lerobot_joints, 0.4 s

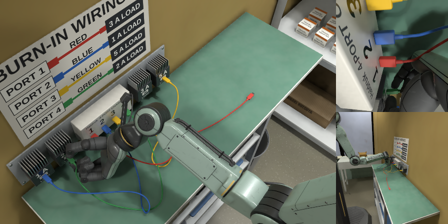R joints 51 13 89 42 -73 136, 599 -369 84, 100 -5 -5, -4 18 -98, 8, tips 22 37 129, 24 76 131, 8 52 90, -14 48 80. Torso joints 710. Base. Camera 443 101 928, -12 -55 -82, -98 21 0
{"j1.pos": 50.6, "j2.pos": 12.5, "j3.pos": 89.5, "j4.pos": 42.3, "j5.pos": -72.6, "j6.pos": 135.7, "grip.pos": 7, "thumb_x.pos": 21.9, "thumb_y.pos": 37.1, "thumb_z.pos": 128.9, "index_x.pos": 23.6, "index_y.pos": 75.8, "index_z.pos": 131.1, "middle_x.pos": 8.1, "middle_y.pos": 52.0, "middle_z.pos": 90.1, "ring_x.pos": -13.5, "ring_y.pos": 48.5, "ring_z.pos": 79.6, "t1.pos": 709.8, "forward.pos": 0.0, "left.pos": 0.0, "turn_left.pos": 0.0}

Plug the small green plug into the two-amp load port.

{"j1.pos": 52.9, "j2.pos": 9.4, "j3.pos": 93.7, "j4.pos": 43.1, "j5.pos": -74.9, "j6.pos": 134.7, "grip.pos": 7, "thumb_x.pos": 21.6, "thumb_y.pos": 37.5, "thumb_z.pos": 128.8, "index_x.pos": 23.6, "index_y.pos": 75.3, "index_z.pos": 131.3, "middle_x.pos": 8.0, "middle_y.pos": 53.1, "middle_z.pos": 90.3, "ring_x.pos": -13.5, "ring_y.pos": 48.5, "ring_z.pos": 79.7, "t1.pos": 709.7, "forward.pos": 0.2, "left.pos": 0.0, "turn_left.pos": 0.0}
